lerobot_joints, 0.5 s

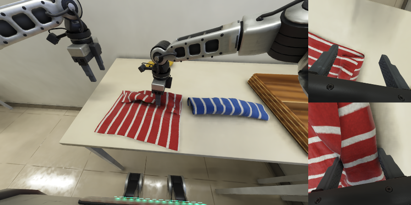R joints 105 8 -116 83 -72 69 -10, 462 -6 32, 1 -1 -100, 98 -20 1, 62. L joints 98 49 -86 88 -85 100 -51, 488 263 141, 0 0 -100, 100 -3 0, 76. Torso joints 315. Base. Head 3 49. Camera 118 4 385, 66 3 -75, 5 -100 0
{"right_j1.pos": 104.9, "right_j2.pos": 8.4, "right_j3.pos": -116.0, "right_j4.pos": 83.0, "right_j5.pos": -71.9, "right_j6.pos": 69.4, "right_j7.pos": -10.5, "right_grip.pos": 56, "left_j1.pos": 97.9, "left_j2.pos": 48.5, "left_j3.pos": -86.2, "left_j4.pos": 88.4, "left_j5.pos": -85.0, "left_j6.pos": 99.8, "left_j7.pos": -51.3, "left_grip.pos": 69, "t1.pos": 314.7, "forward.pos": 0.0, "left.pos": 0.0, "turn_left.pos": 0.0, "pan.pos": 2.9, "tilt.pos": 48.7}

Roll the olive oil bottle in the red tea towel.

{"right_j1.pos": 105.1, "right_j2.pos": 8.5, "right_j3.pos": -116.0, "right_j4.pos": 83.8, "right_j5.pos": -72.0, "right_j6.pos": 69.2, "right_j7.pos": -9.8, "right_grip.pos": 47, "left_j1.pos": 97.9, "left_j2.pos": 48.5, "left_j3.pos": -86.2, "left_j4.pos": 88.4, "left_j5.pos": -85.0, "left_j6.pos": 99.8, "left_j7.pos": -51.3, "left_grip.pos": 69, "t1.pos": 314.7, "forward.pos": 0.1, "left.pos": 0.0, "turn_left.pos": 0.0, "pan.pos": 3.0, "tilt.pos": 48.7}
